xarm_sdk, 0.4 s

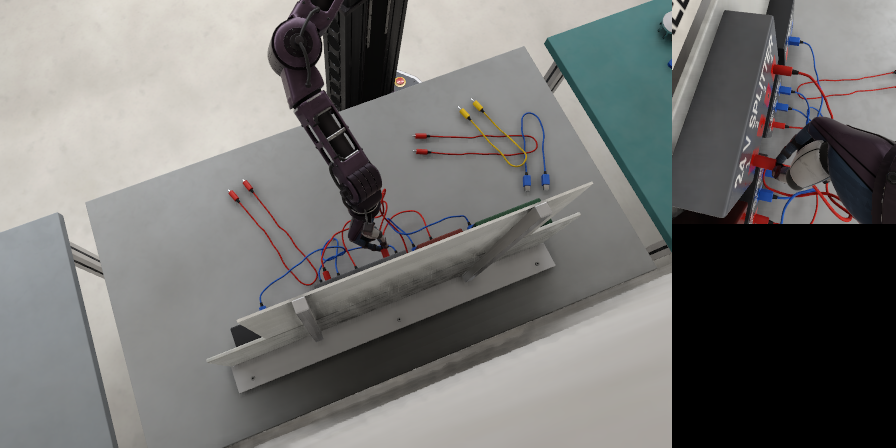R 488 -526 1005, 69 29 -66, -42 -58 -70, 0, tips 11 32 104, 14 48 105, 5 37 57, -8 34 51, -18 34 46. Base. Camera 645 -772 2058, -23 19 -95, 67 74 -2
arm.set_servo_cartesian([487.6, -526.0, 1004.7, -133.5, -16.4, -52.1])
arm.set_gripper_position(0)
arm.move_thumb(10.9, 31.9, 103.9)
arm.move_index(13.6, 47.6, 105.2)
arm.move_middle(5.5, 36.6, 56.6)
arm.move_ring(-8.5, 34.4, 50.6)
arm.move_little(-17.8, 34.0, 45.8)
base.move(0.0, 0.0, 0.0)

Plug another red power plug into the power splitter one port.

arm.set_servo_cartesian([488.5, -525.9, 1004.8, -133.4, -16.4, -52.2])
arm.set_gripper_position(268)
arm.move_thumb(12.7, 7.8, 103.5)
arm.move_index(13.3, 71.2, 104.1)
arm.move_middle(5.5, 36.6, 59.7)
arm.move_ring(-8.5, 34.3, 53.6)
arm.move_little(-18.2, 33.4, 47.7)
base.move(-0.1, 0.0, 0.0)
